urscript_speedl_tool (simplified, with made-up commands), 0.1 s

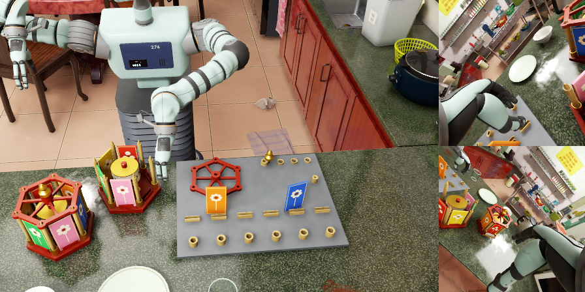R -586 682 1046, 0 100 0, 8 0 -100, 81, tips 13 -10 103, 18 89 104, 3 90 105. L -161 846 800, -1 100 3, -3 -3 100, 26, tips 13 -20 104, 18 -59 105, 4 -59 105. Base. Camera 1036, 0 68 73, 100 0 0

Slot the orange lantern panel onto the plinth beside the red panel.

right: speedl(in_tool([0.000, 0.000, 0.000, 0.00, 0.00, 0.00]), a=5)
right: rq_move(0)
right: set_thumb([0.000, 0.000, 0.000])
right: set_index([0.000, 0.000, 0.000])
right: set_middle([0.000, 0.000, 0.000])
left: speedl(in_tool([-0.218, -0.017, 0.034, 0.00, 0.00, 0.00]), a=5)
left: rq_move(171)
left: set_thumb([0.000, 0.000, 0.000])
left: set_index([0.000, 0.000, 0.000])
left: set_middle([0.000, 0.000, 0.000])
set_base([0.000, 0.000, 0.00])
